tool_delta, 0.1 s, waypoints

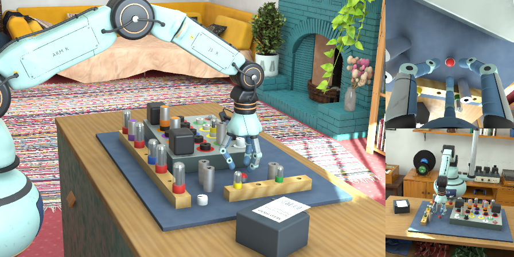R 146 587 1509, 0 100 -1, 99 0 12, 42, tips 0 -29 146, 25 14 147, -25 15 146. Base. Camera 646, 0 31 95, 100 -1 0

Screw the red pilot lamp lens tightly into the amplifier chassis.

R500500515500500501499t500500499i500501500m500500500 B500500500
